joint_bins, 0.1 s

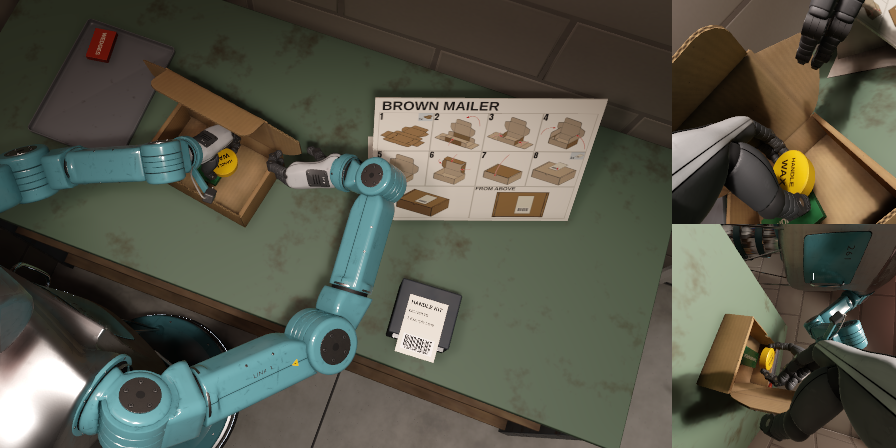R joints 61 35 -38 65 112 -87 -137, 569 -183 1000, 50 59 -64, -73 68 6, 46, tips 15 16 124, 21 77 125, 4 77 125. L joints 54 0 -59 90 10 -95 58, 514 -41 928, 0 0 -100, -100 3 0, 50, tips 15 -12 124, 21 -78 125, 4 -75 125. Torso joints 329. Base. Camera 178 -479 2173, 25 13 -96, 48 -87 0

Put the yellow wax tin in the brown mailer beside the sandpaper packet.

128 128 128 128 128 128 128 123 128 128 128 128 128 128 128 128 128 130 128 117 121 131 136 137 93 128 128 128 128 128 128 128 128 128 128 128 128 128
